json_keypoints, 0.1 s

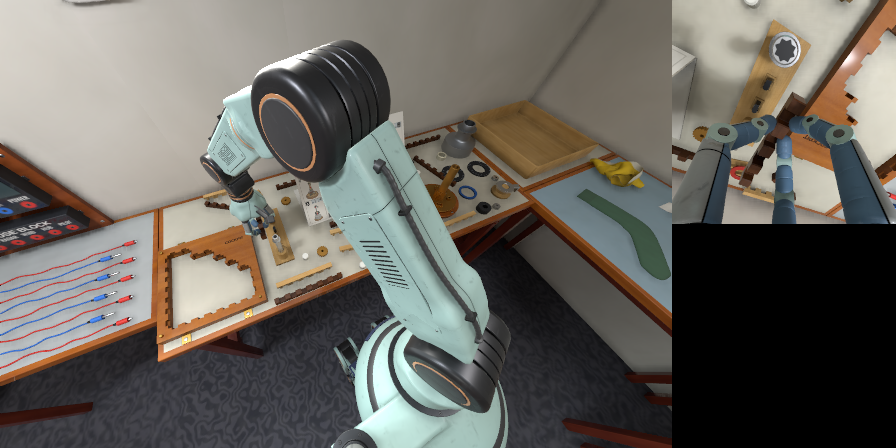R 479 203 111, 0 1 -100, 11 99 1, 16, tips 0 -18 147, 13 8 146, -13 8 146. Base. Camera 35 176 693, 48 -27 -83, -48 -88 0
{"arm": {"points": [478.5, 202.9, 230.7, 476.5, 185.5, 110.7, 480.6, 221.5, 110.8], "thumb": [0.0, -17.8, 146.9], "index": [12.7, 7.8, 146.4], "middle": [-13.3, 8.1, 146.4]}, "base": [0.0, 0.0, 0.000]}

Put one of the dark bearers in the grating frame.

{"arm": {"points": [440.0, 254.9, 228.7, 439.3, 246.1, 108.6, 441.7, 267.2, 108.9], "thumb": [0.0, -11.9, 144.8], "index": [8.8, 3.8, 144.4], "middle": [-9.4, 3.6, 143.9]}}
